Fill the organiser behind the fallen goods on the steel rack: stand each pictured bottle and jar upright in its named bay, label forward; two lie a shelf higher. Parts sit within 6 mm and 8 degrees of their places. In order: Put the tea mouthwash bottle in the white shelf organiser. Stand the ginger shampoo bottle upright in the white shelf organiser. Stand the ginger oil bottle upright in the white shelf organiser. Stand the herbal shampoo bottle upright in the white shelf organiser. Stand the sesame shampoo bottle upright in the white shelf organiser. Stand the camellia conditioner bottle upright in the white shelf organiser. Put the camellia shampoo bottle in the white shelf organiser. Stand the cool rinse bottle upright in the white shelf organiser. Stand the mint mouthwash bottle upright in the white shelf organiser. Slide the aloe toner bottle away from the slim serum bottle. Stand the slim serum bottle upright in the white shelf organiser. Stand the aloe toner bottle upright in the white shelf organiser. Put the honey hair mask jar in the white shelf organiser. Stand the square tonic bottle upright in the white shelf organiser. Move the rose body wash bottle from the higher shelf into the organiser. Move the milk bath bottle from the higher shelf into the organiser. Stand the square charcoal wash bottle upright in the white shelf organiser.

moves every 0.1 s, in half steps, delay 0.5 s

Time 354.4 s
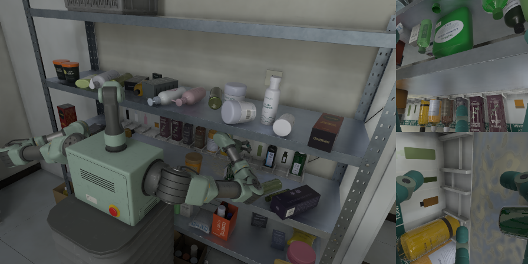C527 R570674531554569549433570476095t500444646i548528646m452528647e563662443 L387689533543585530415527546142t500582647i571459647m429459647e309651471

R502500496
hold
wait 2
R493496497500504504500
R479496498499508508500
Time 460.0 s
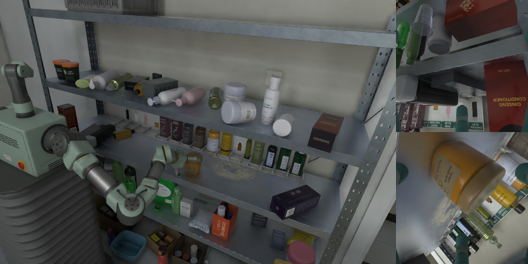C527 R497679514541561568534421551129t500427647i563536647m437536647e451663410 L276689588543585531415527545142t500582647i571459647m429459647e198651526

R523524538499492497500e521496533
R525528539
R519526532498496499500
R511516520
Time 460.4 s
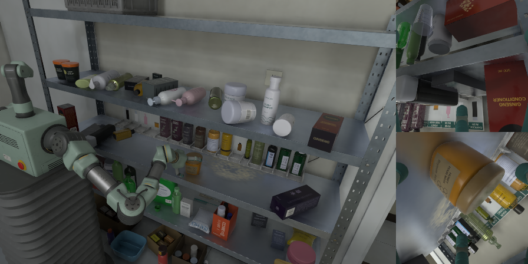C527 R497680515541561568534421551129t500427647i563536647m437536647e451663411 L276689588543585531415527545142t500582647i571459647m429459647e198651526

R504508510
R501504503
hold
hold
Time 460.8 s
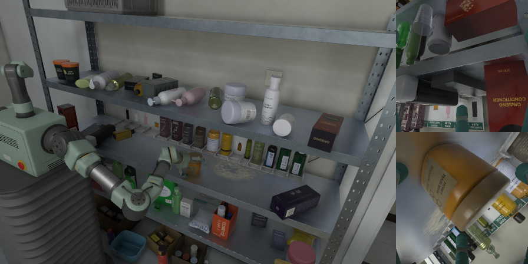C527 R501684522539561569531421553129t500427647i563536647m437536647e454663416 L276689589543585531415527545142t500582647i571459647m429459647e198651526

Rt500498499
hold
Rt500498500i492495500m507496500
Rt500498500i480488503m520488503
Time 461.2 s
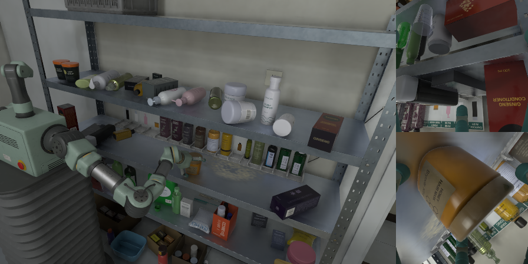C527 R502686524539562568531421554128t500429647i563536647m437536647e456662418 L276689588543585531415527545142t500582647i571459647m429459647e198651526

Rt500515501i480488502m520489502
Rt500516501i483490500m518490500
Ri480489500m520489500
Ri480491499m520490500
Ri480492500m520492500
